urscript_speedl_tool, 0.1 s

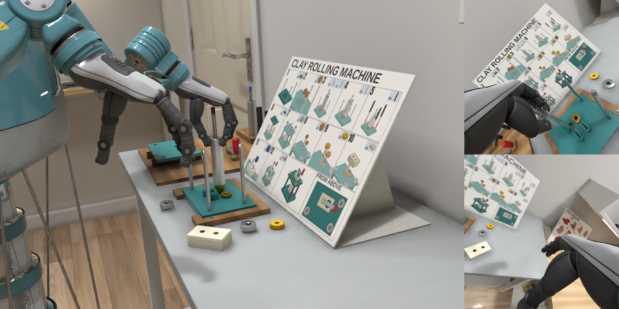R -130 181 620, 0 100 0, 98 0 -18, 96, tips 15 -12 123, 21 106 124, 4 106 125. L -54 263 971, 5 100 1, -99 5 -17, 15, tips 10 -31 124, 25 -59 125, 7 -63 126. Base. Camera 393, -2 29 96, 100 8 0

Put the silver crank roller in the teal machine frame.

speedl(in_tool([0.000, 0.000, 0.000, 0.00, 0.00, 0.00]), a=5) # right
rq_move(0) # right
set_thumb([0.000, 0.000, 0.000]) # right
set_index([0.000, 0.000, 0.000]) # right
set_middle([0.000, 0.000, 0.000]) # right
speedl(in_tool([0.000, 0.000, 0.000, 0.00, 0.00, 0.00]), a=5) # left
rq_move(255) # left
set_thumb([0.010, 0.005, -0.008]) # left
set_index([-0.003, 0.008, -0.014]) # left
set_middle([0.000, 0.000, 0.000]) # left
set_base([0.000, 0.000, 0.00])
